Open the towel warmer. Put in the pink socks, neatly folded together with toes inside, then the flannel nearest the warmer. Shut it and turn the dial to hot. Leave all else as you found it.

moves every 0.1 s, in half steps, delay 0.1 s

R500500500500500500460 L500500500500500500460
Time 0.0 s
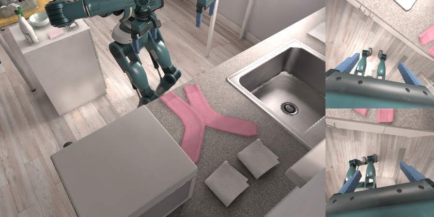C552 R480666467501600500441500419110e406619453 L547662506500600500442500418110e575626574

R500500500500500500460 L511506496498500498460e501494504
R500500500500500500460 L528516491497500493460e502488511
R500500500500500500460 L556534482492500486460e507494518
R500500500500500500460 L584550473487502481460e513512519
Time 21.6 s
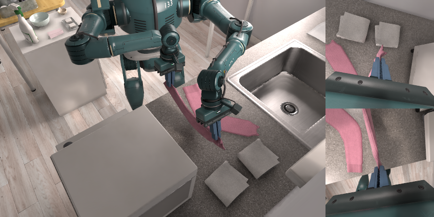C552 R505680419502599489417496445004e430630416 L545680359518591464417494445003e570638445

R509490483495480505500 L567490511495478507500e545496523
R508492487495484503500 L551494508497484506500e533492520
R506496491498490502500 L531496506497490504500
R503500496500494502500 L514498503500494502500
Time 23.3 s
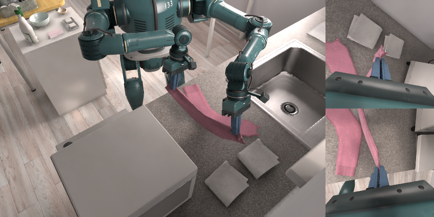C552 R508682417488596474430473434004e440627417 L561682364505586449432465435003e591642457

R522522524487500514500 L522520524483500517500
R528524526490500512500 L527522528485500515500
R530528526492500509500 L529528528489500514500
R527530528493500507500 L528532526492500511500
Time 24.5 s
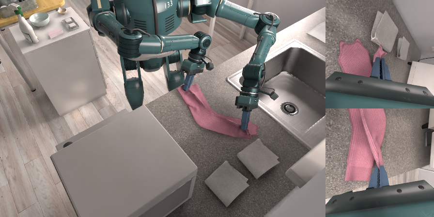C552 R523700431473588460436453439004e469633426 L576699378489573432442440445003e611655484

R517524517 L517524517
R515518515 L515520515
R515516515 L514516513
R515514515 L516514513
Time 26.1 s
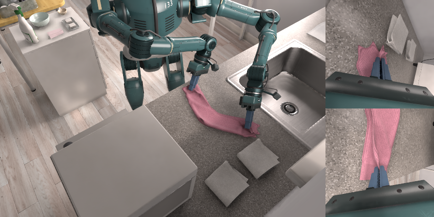C552 R530707437473587460436452439004e478639432 L583706385488572432443439445003e614657492

R505478507 L505478505
R505484507505500497500 L507486507
R507498507 L507498507
R507512505 L507510505500502502500
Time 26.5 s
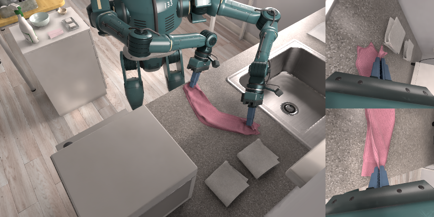C552 R531703439475589462435455438004e478637431 L584703386488572432443439445003e615655494

R507520507 L505518505
R505516505 L505518505
R502510502500498498500 L504514503
R500506500
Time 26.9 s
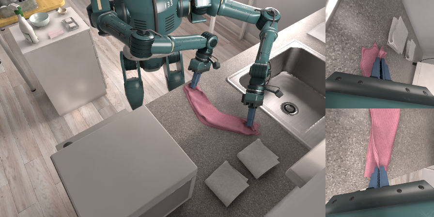C552 R532707440475589462435455438004e479639432 L585706387487572432443438446003e615656495

R500504500500500500500
hold
hold
R500498500500500500529 L500500500500498498529
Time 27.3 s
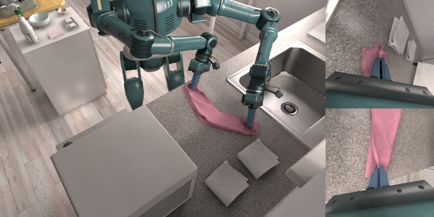C552 R532707440475589462436456438004e479639432 L585706387487572432443438446003e615656495

L500498500
R500496500500500498500
R502496502503500496500 L504496503501500496500
R503494505505500493500 L505494505505500493500
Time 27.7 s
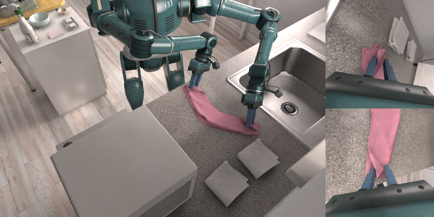C552 R532707440476589462435456438027e479639432 L585706387488572432443439445022e615656495

R507492507510500492500 L507492505510500490500
R511484508515500485500 L511486508515500485500
R514478513520500479500 L514476513520500479500
R507470507523500476500 L510468512523500478500
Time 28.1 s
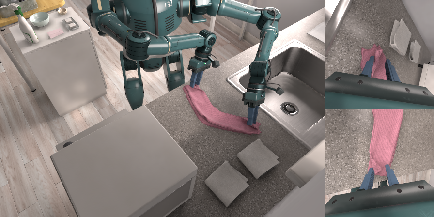C552 R534704442485594470432468434033e476639430 L587704389495578438438449440032e615655494

R498462500523500476500 L507462505523500476518
R482452488523500478500 L502460498523506476500
R465448479520500481500 L499464496523516476500
R443448467512500488500 L499480496522534482500e487476469
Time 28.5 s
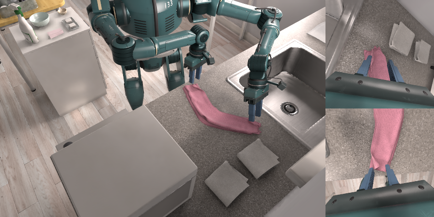C552 R532695441501599486428491431033e464638423 L588696390508587452429471436050e613650487

R426450460505502495524 L501496494521548486500
R420456459505510497500 L503506494520556490500
R426464460505518497500 L501510494520560492500
R440474464507530495500 L503510494518560493500
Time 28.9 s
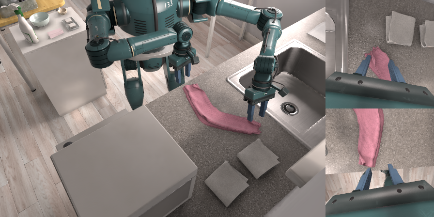C552 R517685433506599491425499434051e445635416 L588695389502593464409487462050e610647480

R453484471512542492500 L503510494518558493500
R460490472514550490500 L505510497518558491500
R463492471514554488500 L503510496518558491500
R463490471514556488500 L505508497516552493500
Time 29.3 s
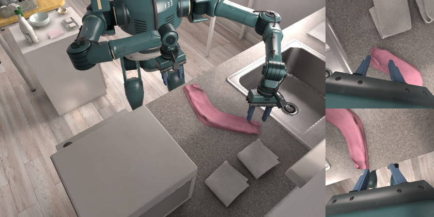C552 R507682426511599496409508460057e429635415 L589697388495597478400495502050e607647474

R463490471514556488500 L505506497513542494500
R464492473514552488500 L502504498509526498500
R466490473514550488500 L502502500504512499500
R465490471514552488500
